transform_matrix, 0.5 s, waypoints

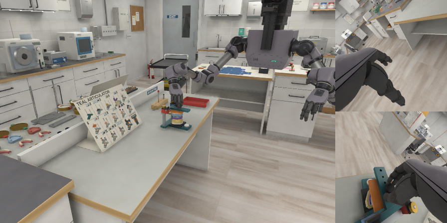R 629 -336 154, 1 0 -100, 58 82 1, 31, tips 15 24 124, 22 70 125, 5 70 125, -11 40 65, -27 38 59. L 470 360 214, 0 0 -100, -98 17 0, 96, tips 15 10 124, 26 -103 125, 5 -104 125, -11 -40 66, -27 -37 59. Base. Camera 1729 465 650, -72 -58 -37, -63 78 0
right matrix: -0.817 0.576 0.010 0.629 0.576 0.817 0.002 -0.336 -0.007 0.007 -1.000 0.154; gripper: 0.031; thumb: 0.015 0.024 0.124; index: 0.022 0.070 0.125; middle: 0.005 0.070 0.125; ring: -0.011 0.040 0.065; little: -0.027 0.038 0.059
left matrix: -0.175 -0.985 0.004 0.470 -0.985 0.175 -0.002 0.360 0.001 -0.005 -1.000 0.214; gripper: 0.096; thumb: 0.015 0.010 0.124; index: 0.026 -0.103 0.125; middle: 0.005 -0.104 0.125; ring: -0.011 -0.040 0.066; little: -0.027 -0.037 0.059
base: 0.000 0.000 0.000

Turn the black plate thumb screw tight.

right matrix: -0.985 0.170 -0.002 0.629 0.170 0.985 0.018 -0.337 0.005 0.018 -1.000 0.155; gripper: 0.030; ring: -0.012 0.040 0.066
left matrix: -0.175 -0.985 0.004 0.470 -0.985 0.175 -0.002 0.360 0.001 -0.004 -1.000 0.214; middle: 0.005 -0.105 0.125; little: -0.027 -0.038 0.059
